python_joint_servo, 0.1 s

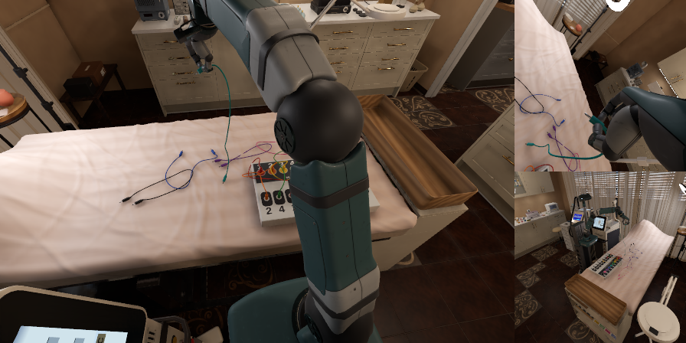R joints -15 21 61 59 -15, 658 166 509, 7 -14 -99, 89 45 0, 1, tips 19 35 106, 19 55 108, 7 46 62. Torso joints 620. Base. Head -12 49. Camera 16 156 798, 64 -14 -75, -21 -98 0
arm.servo_j([-0.261, 0.371, 1.073, 1.033, -0.254])
arm.gripper.move(0.001)
arm.move_thumb(0.019, 0.035, 0.106)
arm.move_index(0.019, 0.055, 0.108)
arm.move_middle(0.007, 0.046, 0.062)
torso.move(0.620)
base.move(0.000, 0.000, 0.000)
head.move(-0.214, 0.854)

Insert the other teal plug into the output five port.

arm.servo_j([-0.200, 0.307, 1.259, 0.894, -0.363])
arm.gripper.move(0.000)
arm.move_thumb(0.019, 0.048, 0.100)
arm.move_index(0.022, 0.042, 0.100)
arm.move_middle(0.007, 0.045, 0.062)
